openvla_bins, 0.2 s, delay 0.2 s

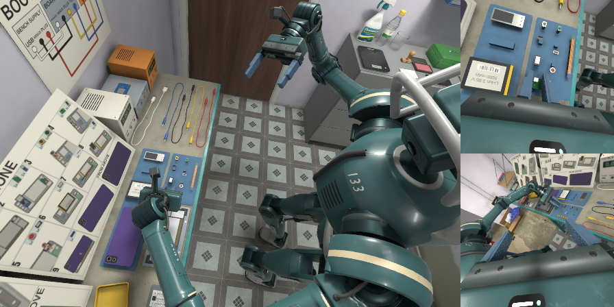R 95 -208 627, -56 83 -3, -65 -42 63, 110. L -201 119 750, -4 -11 99, 98 17 6, 18. Base. Camera 750, 14 -51 -85

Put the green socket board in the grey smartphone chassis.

128 128 128 128 128 128 255 128 128 128 128 128 128 59 128 128 128
